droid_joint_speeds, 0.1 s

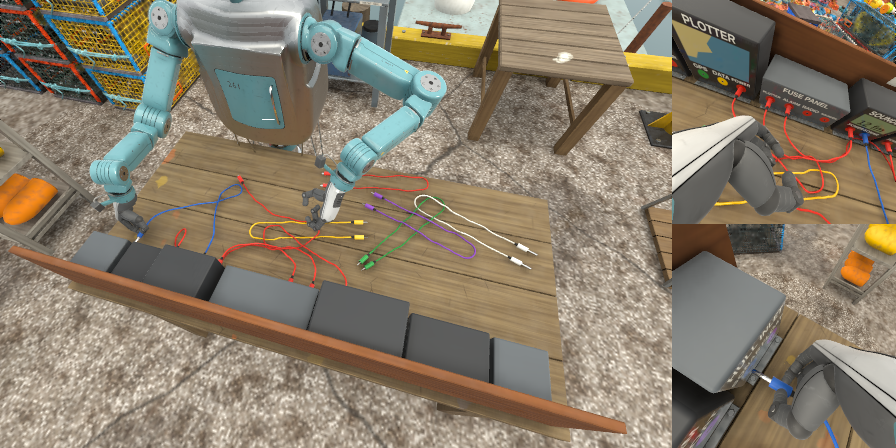R joints 43 16 -23 78 20 -96 117, 589 -221 858, 28 54 -79, 0 -83 -56, 2, tips 18 34 106, 18 57 108, 7 46 62. L joints 27 75 -29 115 85 -53 82, 453 280 981, -1 -83 -56, -74 -37 56, 14, tips 17 -26 106, 17 -68 108, 7 -43 74. Torso joints 329. Base. Camera 864 506 1672, -49 -16 -86, -27 96 -3

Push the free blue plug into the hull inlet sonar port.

[0.02, 0.00, 0.00, -0.04, 0.00, 0.02, -0.02, 1.00, 0.000, 0.000, 0.000, 0.000, 0.000, 0.000, 0.000, 0.000, 0.000, 0.00, 0.00, 0.00, 0.00, 0.00, 0.00, 0.00, 0.85, 0.000, 0.000, 0.000, 0.000, 0.000, 0.000, 0.000, 0.000, 0.000, 0.000, 0.000, 0.000, 0.00]
